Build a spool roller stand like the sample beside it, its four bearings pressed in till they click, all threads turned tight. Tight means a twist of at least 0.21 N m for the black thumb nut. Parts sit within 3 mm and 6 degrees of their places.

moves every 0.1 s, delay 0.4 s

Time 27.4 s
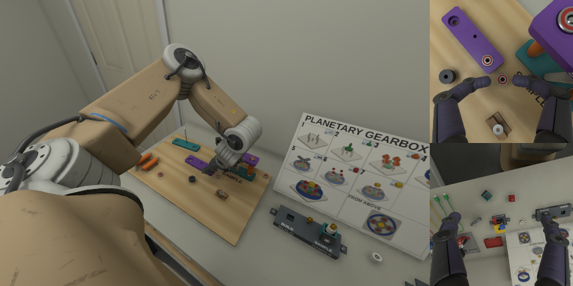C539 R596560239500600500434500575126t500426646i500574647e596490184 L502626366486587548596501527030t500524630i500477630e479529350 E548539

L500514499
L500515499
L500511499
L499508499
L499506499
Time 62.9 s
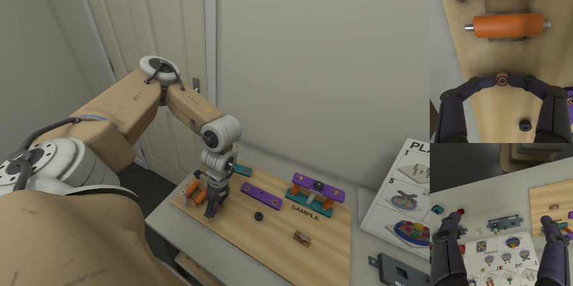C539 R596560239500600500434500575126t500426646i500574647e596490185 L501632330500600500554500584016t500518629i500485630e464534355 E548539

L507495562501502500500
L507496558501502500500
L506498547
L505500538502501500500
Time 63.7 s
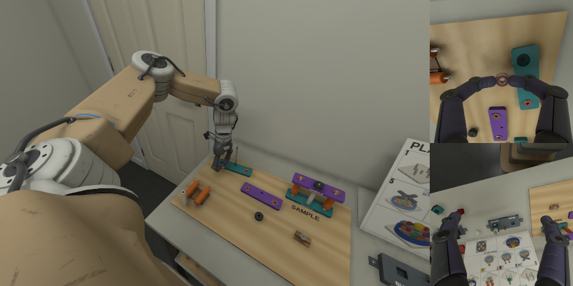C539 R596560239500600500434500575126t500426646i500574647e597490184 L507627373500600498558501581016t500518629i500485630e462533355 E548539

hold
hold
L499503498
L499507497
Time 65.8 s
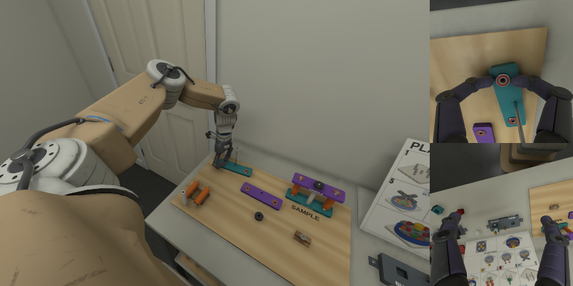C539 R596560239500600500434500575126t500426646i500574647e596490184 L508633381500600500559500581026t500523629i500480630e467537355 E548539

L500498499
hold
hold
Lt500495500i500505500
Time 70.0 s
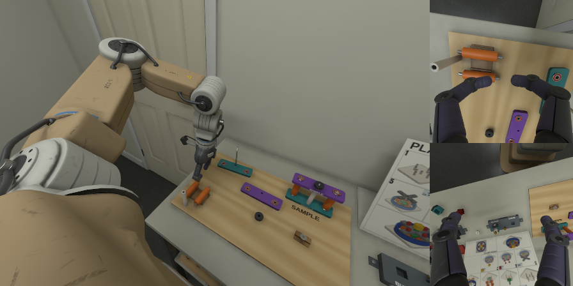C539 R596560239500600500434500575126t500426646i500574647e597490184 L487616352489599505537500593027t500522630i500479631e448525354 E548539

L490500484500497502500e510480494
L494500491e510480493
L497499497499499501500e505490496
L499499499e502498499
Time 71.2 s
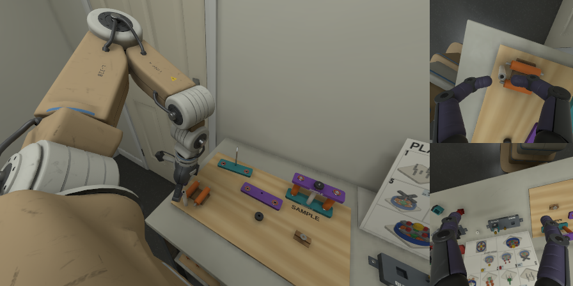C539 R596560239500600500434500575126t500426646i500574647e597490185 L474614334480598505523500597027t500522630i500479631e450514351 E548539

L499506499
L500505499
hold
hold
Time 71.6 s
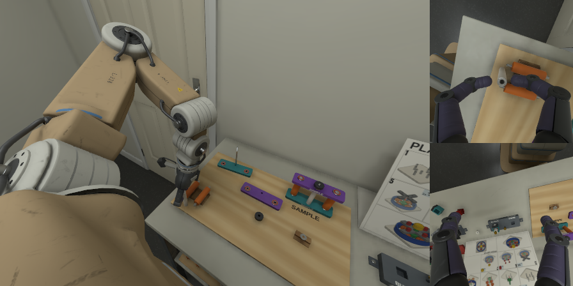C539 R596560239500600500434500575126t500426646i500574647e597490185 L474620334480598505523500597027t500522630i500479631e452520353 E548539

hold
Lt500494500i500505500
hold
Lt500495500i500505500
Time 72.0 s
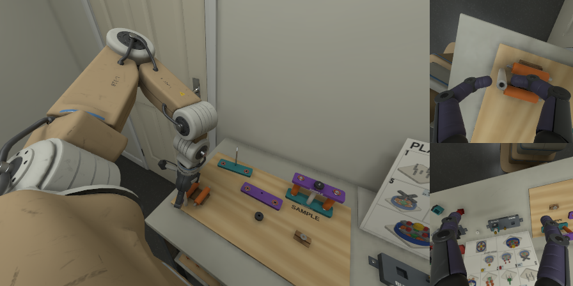C539 R596560239500600500434500575126t500426646i500574647e597490185 L474622334480598505523500597027t500522630i500479631e452522354 E548539

Lt500497500i500505500
Li500505500
Lt500497500i500505500
Lt500497500i500505500
Lt500500499i500503499
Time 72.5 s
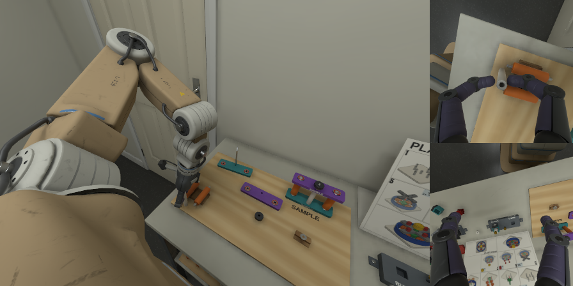C539 R596560239500600500434500575126t500426646i500574647e597490185 L474622334480598505523500597016t500516630i500484631e452522354 E548539

Lt500496497i500508495
Lt500493494i500513491
Lt500491494i500513491
Lt500491495i500514492
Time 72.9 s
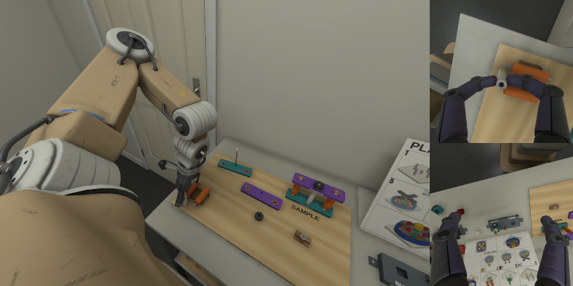C539 R596560239500600500434500575126t500426646i500574647e597490185 L474622334480598505523500597010t500514631i500488631e452522354 E548539

hold
hold
L500491499
L502483501
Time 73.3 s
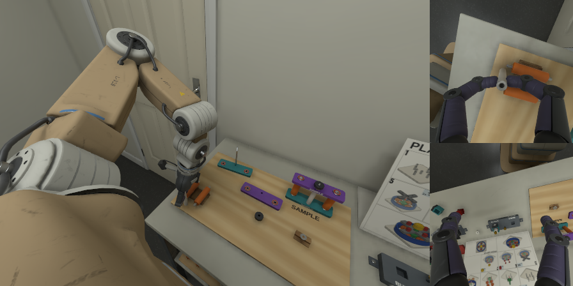C539 R596560239500600500434500575126t500426646i500574647e597490185 L474622334480598505523500597008t500514629i500489630e452522354 E548539

L510478508500502500500
L519476517500503501500
L530474528500504501500
L537473534500505500500
L541473537500506500500e525483492
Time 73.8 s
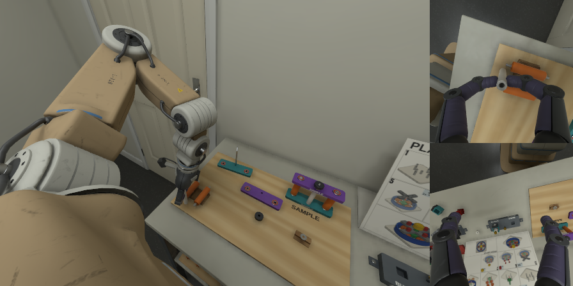C539 R596560239500600500434500575126t500426646i500574647e597490185 L474619334480598505523500597008t500514629i500489630e451520353 E548539

L541473538500506500500e532484490
L541473538501506500500e536488489
L541474537501506499500e540492488
L540476537501506499500e544495486
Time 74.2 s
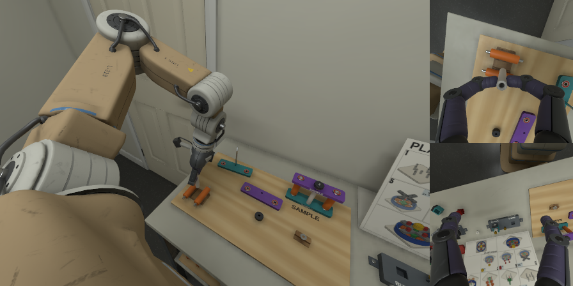C539 R596560239500600500434500575126t500426646i500574647e597490185 L486609345480598505529501596008t500514629i500489630e455514351 E548539

L537479535501505500500e548500483
L532483530501504500500
L524488523501504500500
L517494516502503499500
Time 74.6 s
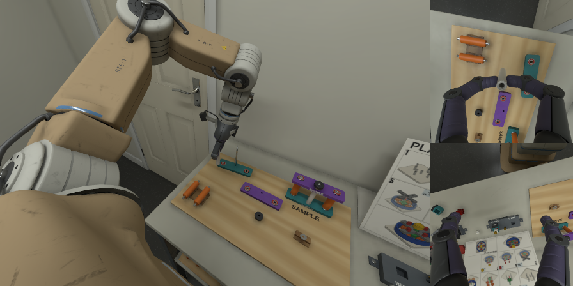C539 R596560239500600500434500575126t500426646i500574647e596490185 L504598362480598506537501593008t500514629i500489630e469508346 E548539

L511498511
L505500505
hold
L499499499
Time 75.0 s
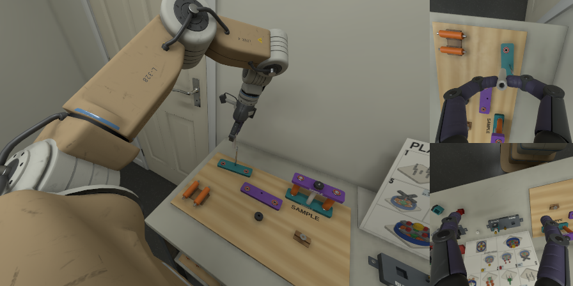C539 R596560239500600500434500575126t500426646i500574647e596490184 L517591375480598507543502590008t500514629i500489630e487509339 E548539

hold
L498500499
L498503499499500500500
L497506499499500501500
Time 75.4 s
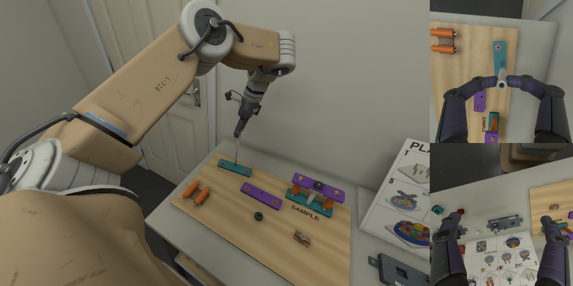C539 R596560239500600500434500575126t500426646i500574647e596490184 L521591378481598509544500590008t500514629i500489630e492512337 E548539

L497508499499500501500
L498508499
L498507498
L498505498
hold
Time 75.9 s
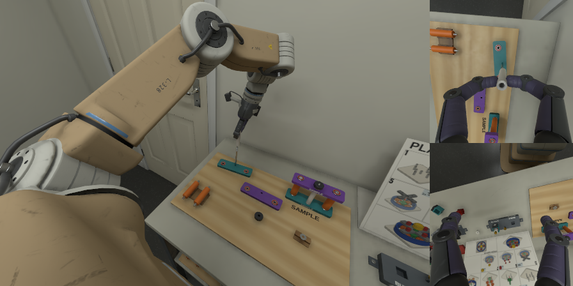C539 R596560239500600500434500575126t500426646i500574647e596490184 L521592378481598508544501590008t500514629i500489630e493513337 E548539

L499500499
hold
hold
hold
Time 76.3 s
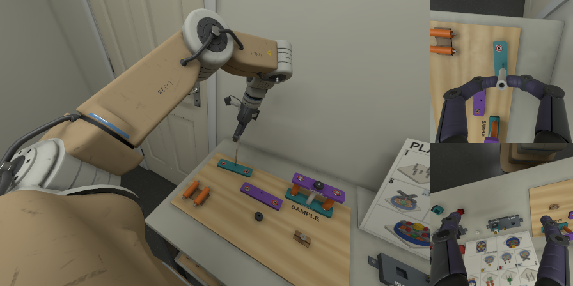C539 R596560239500600500434500575126t500426646i500574647e596490184 L521596378480598507544502590008t500514629i500489630e492515338 E548539

hold
L498499498
L497499498
hold
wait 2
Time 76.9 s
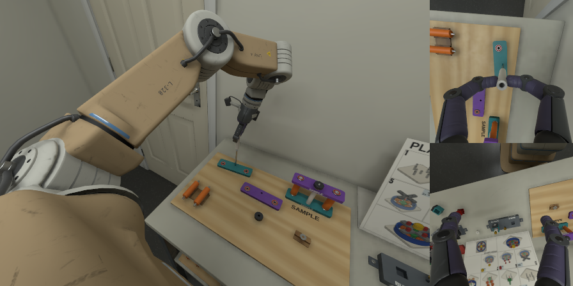C539 R596560239500600500434500575126t500426646i500574647e596490184 L521596378480598507544502590008t500514629i500489630e493515338 E548539

L499515498
L499531498
L498536499
L498533499
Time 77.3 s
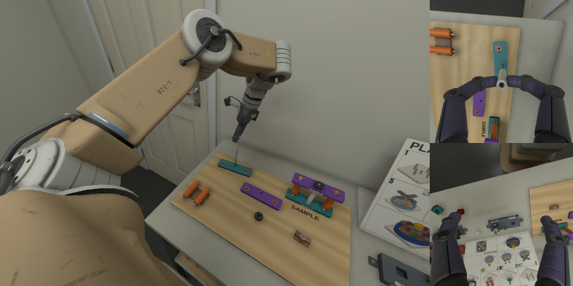C539 R596560239500600500434500575126t500426646i500574647e596490184 L520596378480598507544502590008t500514629i500489630e492515339 E548539

L498527498
L499521498
L499515499
L499511499
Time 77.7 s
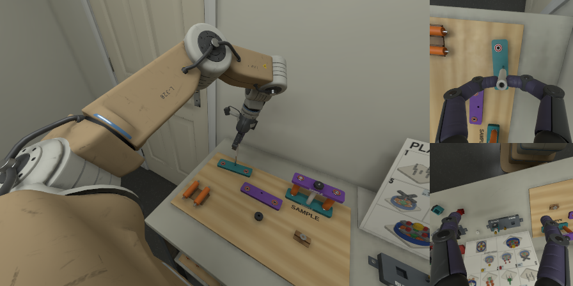C539 R596560239500600500434500575126t500426646i500574647e596490184 L520607378480598507544502590008t500514629i500489630e492521341 E548539

L499508498e503513501
L499505498e502512501
L499503499
L499500499
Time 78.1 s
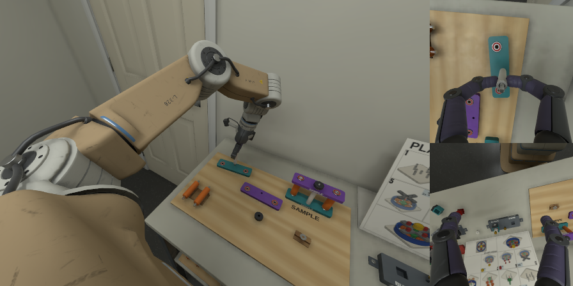C539 R596560239500600500434500575126t500426646i500574647e596490184 L520617378480598507544502590008t500514629i500489630e492527343 E548539

hold
hold
Lt500495498i500507496
Lt500501500i500501500
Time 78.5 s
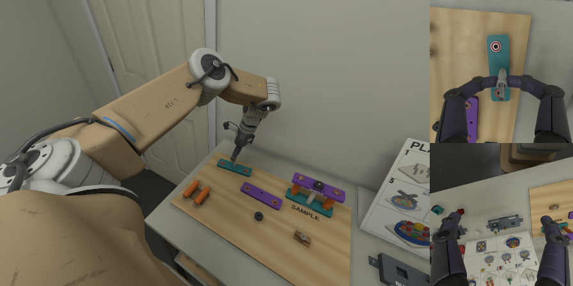C539 R596560239500600500433500575126t500426646i500574647e596490184 L520620378480598507544502590008t500513629i500489630e492530343 E548539

Lt500502500i500498500
Lt500504500i500496500
Lt500508500i500490500
Lt500508500i500490500
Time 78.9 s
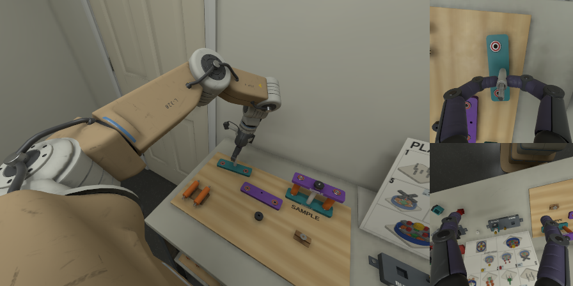C539 R596560239500600500434500575126t500426646i500574647e596489184 L520620378480598507544502590008t500514629i500489630e492530343 E548539

Lt500504500i500494500
hold
hold
hold
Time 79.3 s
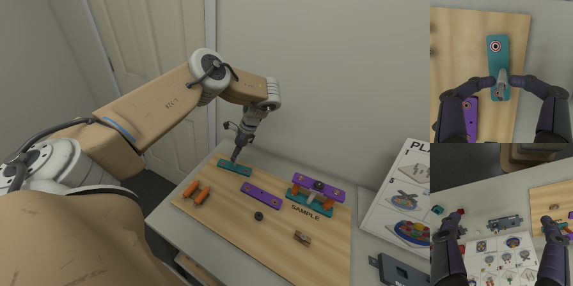C539 R596560239500600500434500575126t500426646i500574647e596490184 L520620378480598507544502590021t500520630i500483630e492530343 E548539

L497499499498500494500
L496499499494500484500
L496498499493500482500e453503523
L498498500496500489500e475507512
hold
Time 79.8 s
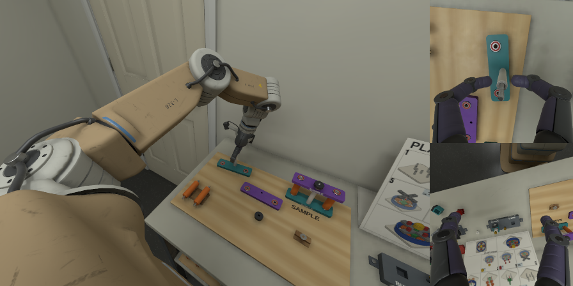C539 R596560239500600500434500575126t500426646i500574647e596489184 L520620378481598507544502590027t500523629i500479630e492530343 E548539

L501498498
hold
Lt500501503i500498503
Lt500512511i500487511
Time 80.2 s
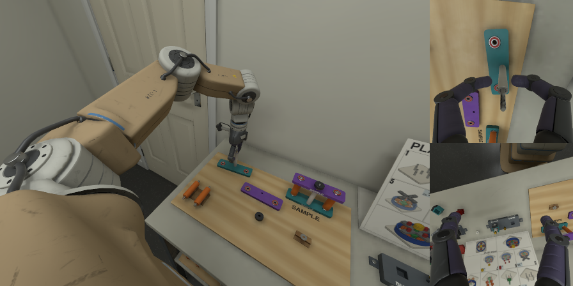C539 R596560239500600500434500575126t500426646i500574647e597490184 L520620378500600500544500590027t500523629i500479630e478530351 E548539

Lt500531517i500468517
Lt500542513i500460513
Lt500537505i500466506
Lt500522499i500476499
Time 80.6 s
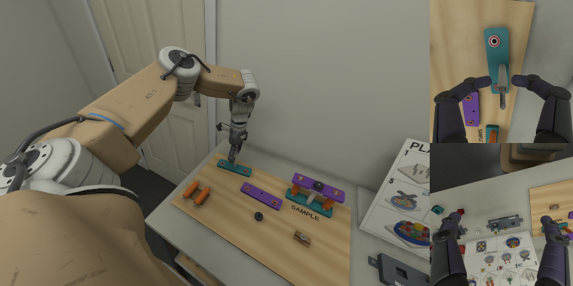C539 R596560239500600500434500575126t500426646i500574647e596490184 L520620378500600500544500590030t500524632i500477632e477530351 E548539

hold
Lt500503499i500495499
hold
L499496498500502500500t500488500i500512500
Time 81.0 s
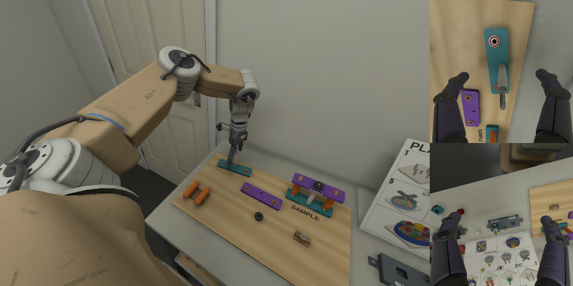C539 R596560239500600500434500575126t500426646i500574647e596490184 L520620378499600500544500590118t500569647i500434648e477530351 E548539

L498492496499504500500t500487500
L496489493497509501500t500489499i500511499
L495489489496515502500t500493499i500510499
L495490484495519502500t500495500i500511500
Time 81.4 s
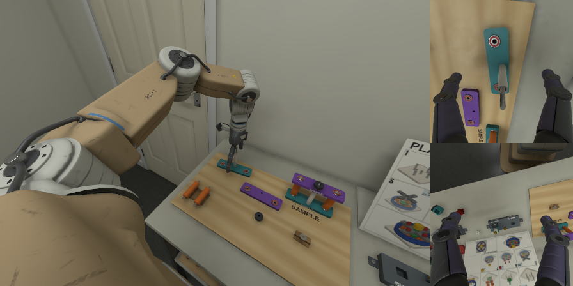C539 R596560239500600500434500575126t500426646i500574647e596490184 L520620378499600500544500590126t500574646i500427647e477530351 E548539

L494493480494521502500t500495500i500512500
L493494479494522502500t500494500i500512500
L494496479493522502500t500493500i500512500
L494497478492522501500t500492500i500512500
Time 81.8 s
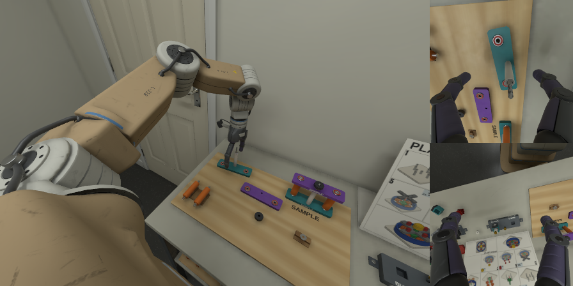C539 R596560239500600500434500575126t500426646i500574647e596490184 L519616375497600496559505581099t500558646i500443646e477527351 E548539

L493499479493522500500t500492500i500512500
L491499480493522500500t500492500i500512500
L489500480492522500500t500492500i500512500
L486500481491522500500t500491500i500511500
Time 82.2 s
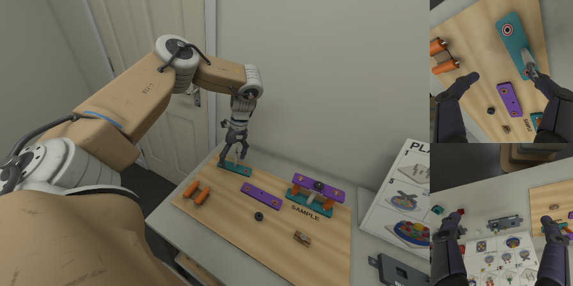C539 R596560239500600500434500575126t500426646i500574647e597490184 L516615366492599488581513557077t500551646i500458647e477525350 E548539

L484501484491521499500t500488500i500505500
L483501487491521498500t500488500i500504500
L481501489491521498500t500488500
L480501490490521498500t500499500i500506499
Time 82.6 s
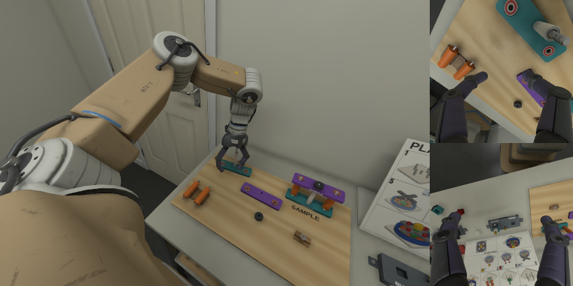C539 R596560239500600500434500575126t500426646i500574647e596490184 L512615358487597481595518526052t500541646i500472647e476523350 E548539

L479501490490521497500t500495498i500513496
L481502491490520496500t500497499i500504499
L481502491490520496500t500490498i500509497
L482503491491519496500t500499501i500493502e498506502
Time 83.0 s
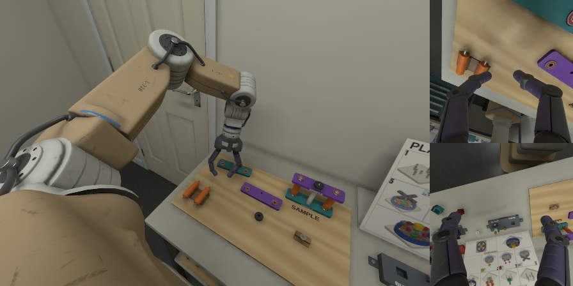C539 R596560239500600500434500575126t500426646i500574647e597490184 L505616353482594473598516492032t500526646i500477647e473523351 E548539

L485503490491517496500e497509503
L488504491493513497500e500509502
L492505493495509498500e502506501
L495504495e502506501
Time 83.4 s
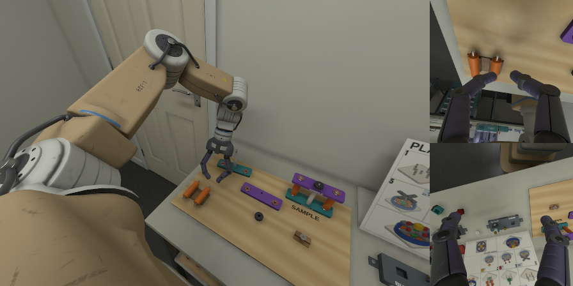C539 R596560239500600500434500575126t500426646i500574647e597490184 L497617349478591465592508461018t500520644i500486644e470523351 E548539

L498501497499502500500
hold
hold
hold
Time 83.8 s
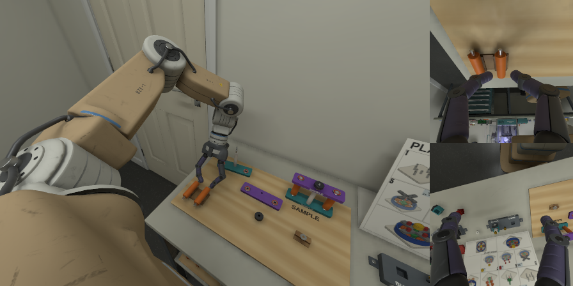C539 R596560239500600500434500575126t500426646i500574647e597490184 L492620346475588461584500446028t500523646i500478646e468525353 E548539

hold
hold
L500499499
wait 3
L499505498501499500500
L499512498
L499514499
